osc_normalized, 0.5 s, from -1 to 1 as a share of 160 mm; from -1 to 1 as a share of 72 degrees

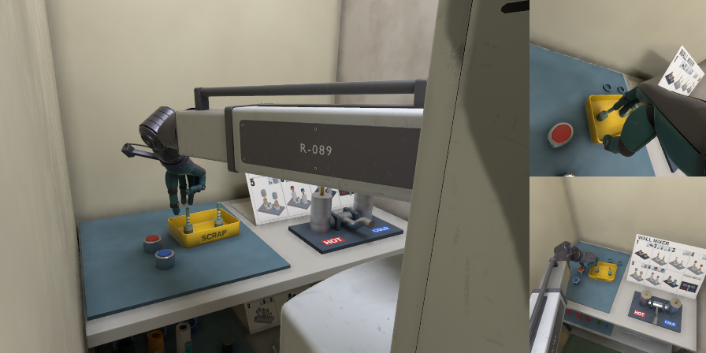R 694 195 118, 0 0 -100, 83 -56 0, 49, tips 15 16 122, 24 80 123, 6 80 123, -9 31 78, -18 32 70. Base. Camera -147 353 433, 88 -39 -28, -40 -92 2

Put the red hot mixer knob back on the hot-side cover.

[0.034, 0.422, -0.148, 0.001, 0.001, 0.069, -0.05, 0.000, 0.000, 0.000, 0.000, 0.000, 0.000, 0.000, 0.000, 0.000, 0.000, 0.000, 0.000, 0.000, 0.000, 0.000, 0.000, 0.000, 0.000]
